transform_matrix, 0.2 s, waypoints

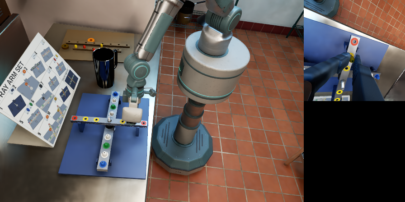R 349 486 1010, -3 23 -97, -12 97 23, 13. Base. Camera 266 1017 1777, 2 -65 -76, -98 -15 10
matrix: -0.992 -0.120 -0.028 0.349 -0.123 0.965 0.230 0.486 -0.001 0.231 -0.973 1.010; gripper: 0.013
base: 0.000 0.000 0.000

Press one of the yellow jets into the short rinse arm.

matrix: -0.992 -0.120 -0.030 0.350 -0.123 0.958 0.259 0.485 -0.003 0.261 -0.965 1.007; gripper: 0.003
